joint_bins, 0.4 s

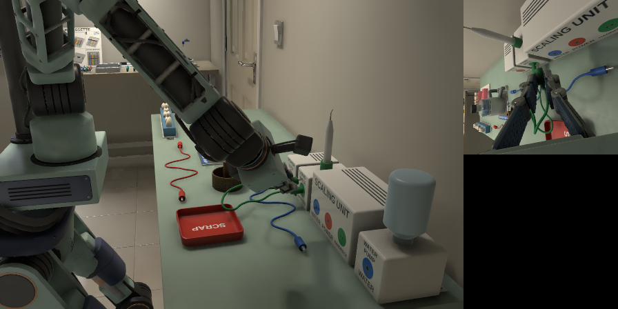R joints 82 43 36 105 38 55 -72, 468 -226 123, 55 60 -58, 12 -75 -65, 14. Torso joints 358. Base. Camera 222 -914 450, 18 92 -35, 98 -20 0

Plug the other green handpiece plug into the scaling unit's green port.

117 182 106 54 116 177 159 0 128 128 128 128
